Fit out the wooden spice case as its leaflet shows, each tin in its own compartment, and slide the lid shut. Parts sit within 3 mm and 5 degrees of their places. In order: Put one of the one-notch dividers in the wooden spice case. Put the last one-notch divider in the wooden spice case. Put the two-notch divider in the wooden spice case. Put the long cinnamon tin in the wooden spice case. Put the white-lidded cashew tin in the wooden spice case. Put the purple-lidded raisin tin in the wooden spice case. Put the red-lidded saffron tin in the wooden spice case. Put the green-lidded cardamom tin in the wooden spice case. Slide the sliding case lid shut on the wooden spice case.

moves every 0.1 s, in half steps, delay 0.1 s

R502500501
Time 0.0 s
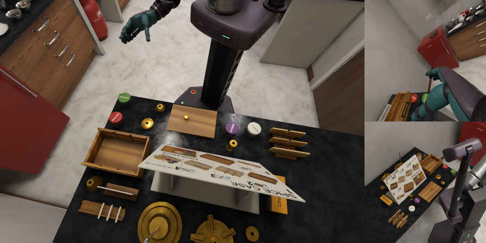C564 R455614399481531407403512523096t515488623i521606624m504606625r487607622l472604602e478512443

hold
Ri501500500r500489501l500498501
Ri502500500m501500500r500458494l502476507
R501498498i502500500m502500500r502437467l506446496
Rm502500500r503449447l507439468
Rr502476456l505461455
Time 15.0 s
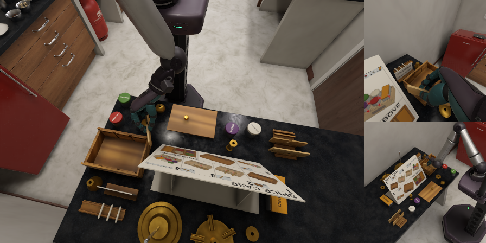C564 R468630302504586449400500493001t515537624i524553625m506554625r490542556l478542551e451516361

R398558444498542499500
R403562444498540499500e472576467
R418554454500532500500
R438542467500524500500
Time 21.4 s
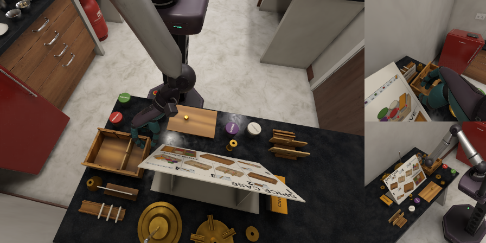C564 R481629292504587450400499491017t515531624i523563625m506563625r490540566l479539559e460520355

R630516515502466501500
R630520515500466500500
R629520514500466500500
R629518514499466502500
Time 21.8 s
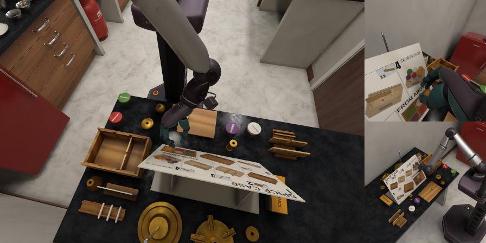C564 R505632294513587453404499471017t515531624i523563625m506563625r490540566l479539559e470524350

R629518514501466503500e564532477
R629518514501466503500
R629520514502466501500
R629518514500466500500
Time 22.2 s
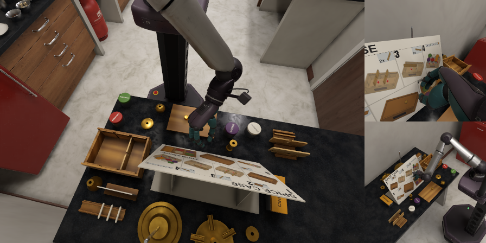C564 R528636296521588457413497451017t515531624i523563625m506563625r490540566l479539559e482530346

R629518514500466500500
R629518514499466502500
R630518515499466502500
R630518515500464500500e569542498
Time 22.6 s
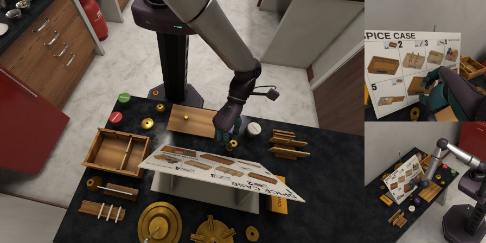C564 R552639298529588463425497434017t515531624i523563625m506563625r490540566l479539559e496535345

R629518514500466500500e565542501
R629518514502466501500e566544503
R629518514499466502500
R629518512499466502500
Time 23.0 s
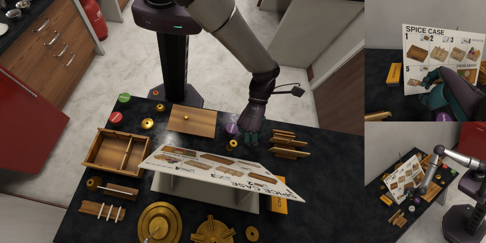C564 R576643300535589470440497420017t515531624i523563625m506563625r490540566l479539559e507543346

R629518514499466502500
R629518512499466502500
R629518514499466502500
R629518514500466500500
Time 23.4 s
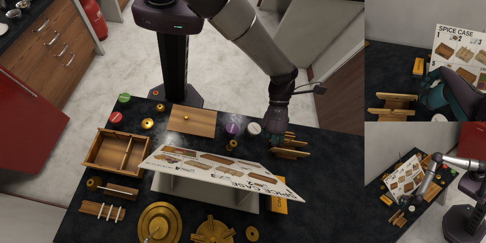C564 R600647302539590478459496409017t515531624i523563625m506563625r490540566l479539559e520551349

R624520514498466499500
R604520510498472499500
R578520507498480499500
R543512505498488499500
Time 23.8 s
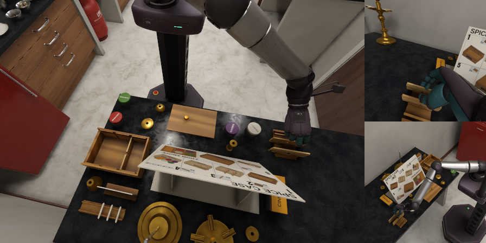C564 R621651304542590485477495403017t515531624i523563625m506563625r490540566l479539559e531560354

hold
hold
hold
hold
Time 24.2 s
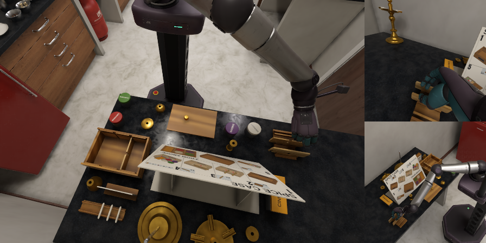C564 R625652305542590487481495402017t515531624i523563625m506563625r490540566l479539559e532561355

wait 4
R496504503
R496512503
R498528504502500501500
R500540504
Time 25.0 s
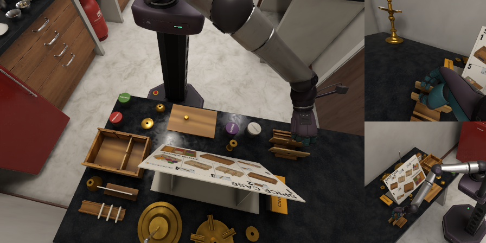C564 R624654305542590487480495402017t515531624i523563625m506563625r490540566l479539559e533563355

R498548504
R498548504
R499538502
R499526502
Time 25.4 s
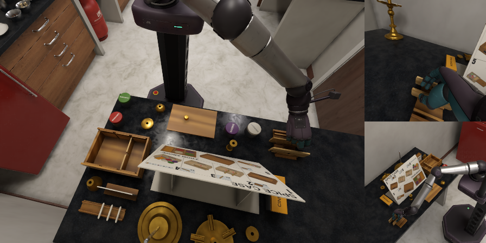C564 R625662305542590488481496402017t515531624i523563625m506563625r490540566l479539559e534569357

hold
hold
hold
R498498504t500504500i500496500m500495500
hold
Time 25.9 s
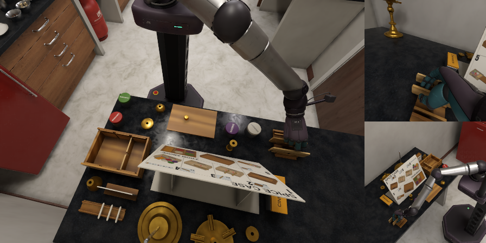C564 R625665305542590487480495402017t515531624i523563625m506563625r490540566l479539559e535571357

Ri500496500m500495500
Rt500503500i500495500m500495500
Rt500503500m500495500
Ri500495500m500495500
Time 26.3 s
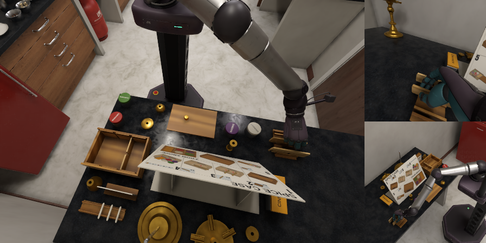C564 R625665305542590487480495402006t515535624i524557625m506556625r490540566l479539559e535571357

Rt500503500i500495500m500499500
Rt500499500i500495500
Rt500504499i499499499m500497498
Rt501511496i499497497m500494497r500500497l500500498
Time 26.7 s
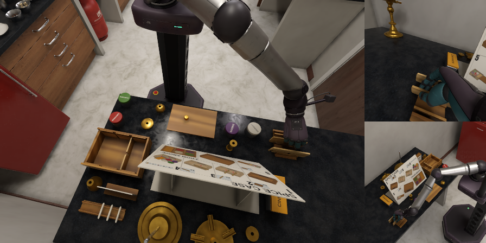C564 R625665305542590487480495402004t515535625i524553626m506555626r490540566l479539559e535571357

R497494501t502516494i499496497m500493496l501500497
R497476501t502514495i499495498m500493497r500500497
R495452502500502500500m499493497r500500497l501501498
R478424502500506500500t501512496i498494498r500500497l501500498
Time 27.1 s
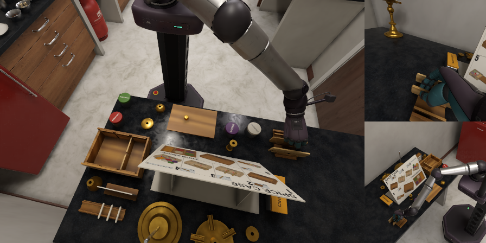C564 R624663305542590487480495402001t516538623i524554625m507554625r490540563l479539557e534568356

R454410501500510500500r500500497l500500498e462426473
R420418496500518500500e443422467
R395438494500524500500r500501497l500500498
R378456494500528500500
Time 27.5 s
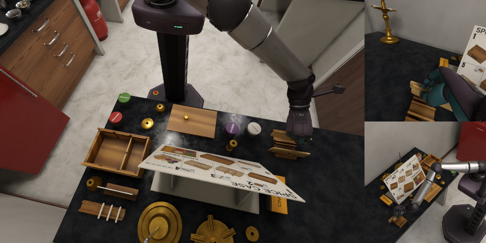C564 R615649304541590484473495404001t516538624i523554625m506554625r490540560l479540554e525554351

R372464493500528500500r500501497l500501498
R370468494502528501500
R370468494502528501500
R370468494502530501500t500512496r499501499l500501499
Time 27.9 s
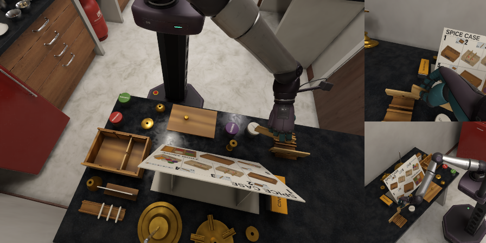C564 R593643303538590477457496410001t516538624i523554625m506554625r490541557l478541552e512543347

R370468493500530500500e430456490
R370470493499530502500e429458494
R370470493499530502500
R372468493502530501500
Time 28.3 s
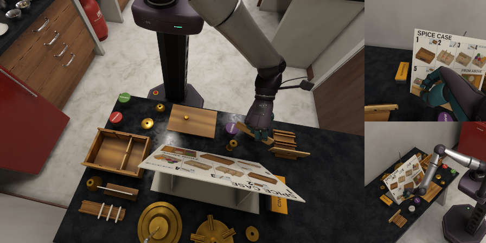C564 R570637301533590471441495419001t515538624i523554625m506554625r490542556l478541551e499534346

R372468493502530501500
R370468493500528500500
R370468493500528500500
R372468493500530500500
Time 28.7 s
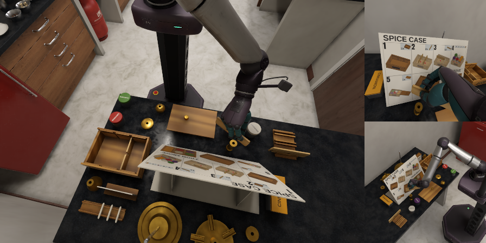C564 R547632299528590465428496431001t515538624i523554625m506554625r490542556l478542551e487526348

R373468492500530500500e433464519
R373468492500530500500e431466523
R373468492502528501500e432464525
R372468493502528501500e437464530
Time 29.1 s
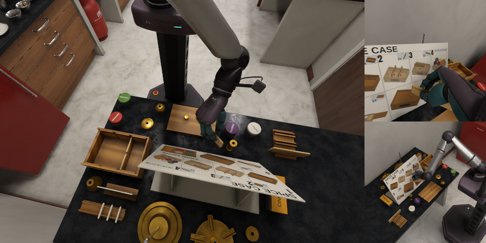C564 R524626297521590461416496445001t515538624i523554625m506554625r490542556l478542551e474519353

R374466494500528500500e439464533
R374468494500530500500e443468535
R373468492500530500500e446470537
R373470492500530500500e448472538
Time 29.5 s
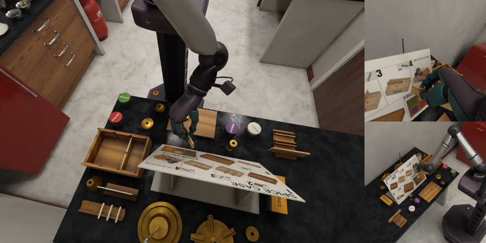C564 R501621296514590458408496461001t515538624i523554625m506554625r490542556l478542551e463512359

R371470491499528502500e451474537
R370474493499528502500e454478536
R372482493500530500500e455486530
R375504493500530500500
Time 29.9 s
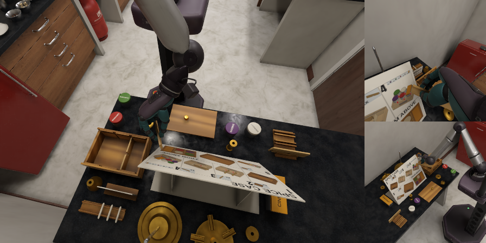C564 R478616294506590456403496478001t515538624i523554625m506554625r490542556l478542551e455508366

R379528493500528500500
R387556492500526500500
R393568493500524500500
R396576492500524500500
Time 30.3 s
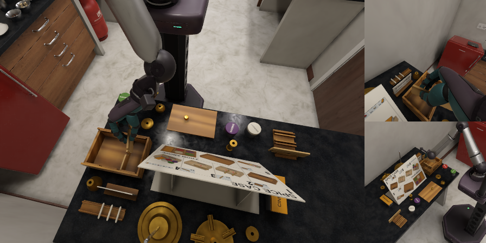C564 R457622292499590456400496495001t515538624i523554625m506554625r490542556l478542551e448514365

R397578493499524502500
R397578493499524502500
R401574495500522500500e461568479
R416562496500518500500
